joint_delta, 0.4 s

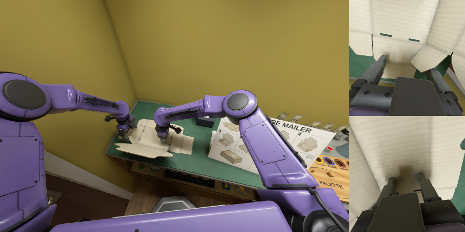R joints 100 2 53 79 -51 -67 13, 492 20 874, 0 0 -100, 95 -30 0, 56. L joints 126 11 13 93 -17 -44 -75, 525 226 905, -1 0 -100, -95 32 1, 94. Torso joints 805. Base. Head -5 50. Camera 122 -6 1517, 64 -6 -76, -9 -100 0

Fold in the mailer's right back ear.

R487494496489495506495501 L466441540425538457546501 T499 B500500500
